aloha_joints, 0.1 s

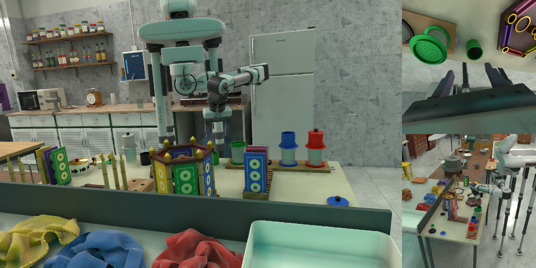R joints -96 94 91 139 74 97 127, 455 130 136, -31 -5 -95, 18 -98 0, 71. Torso joints 647. Base. Camera 1582 83 416, -97 -2 -24, 0 100 -8
[-1.674, 1.644, 1.595, 2.427, 1.285, 1.693, 2.208, 0.65, 0.647, 0.000, 0.000, 0.000]

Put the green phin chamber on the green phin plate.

[-1.591, 1.667, 1.643, 2.435, 1.273, 1.700, 2.263, 0.65, 0.644, 0.000, 0.000, 0.000]
